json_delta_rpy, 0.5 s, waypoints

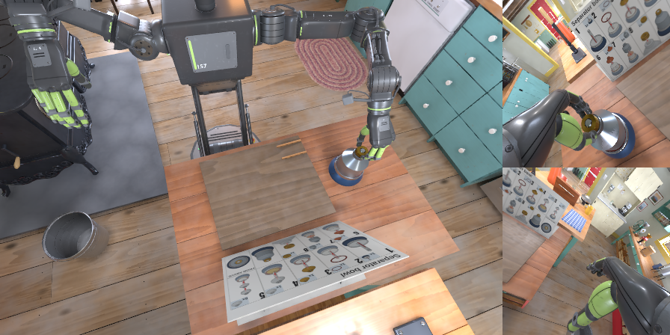R 368 -325 383, 0 0 -100, 100 0 0, 96, tips 15 -12 123, 21 106 124, 4 106 125, -13 107 122, -28 104 102. L 509 426 160, 0 -1 -100, -100 -7 0, 30, tips 15 -23 125, 24 -68 125, 7 -69 126, -10 -41 65, -21 -39 58. Base. Camera 825 -18 827, -43 10 -90, 19 98 1

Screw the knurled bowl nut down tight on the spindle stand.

{"right": {"position": {"x": 0.2, "y": 0.7, "z": 0.1}}, "left": {"position": {"x": 0.3, "y": 1.3, "z": 0.0}, "rotation": {"roll": 0.1, "pitch": 0.0, "yaw": -16.4}, "grip": 0.14, "thumb": {"thumb_x": 2.0, "thumb_y": -29.7, "thumb_z": -9.9}, "index": {"index_x": -1.9, "index_y": 14.7, "index_z": -4.0}, "middle": {"middle_x": -1.0, "middle_y": 14.7, "middle_z": -5.0}, "ring": {"ring_x": 0.1, "ring_y": 0.1, "ring_z": -5.8}, "little": {"little_x": 0.8, "little_y": -0.5, "little_z": -3.6}}, "base": {"forward": 0.0, "left": 0.1, "turn_left": 0.0}}
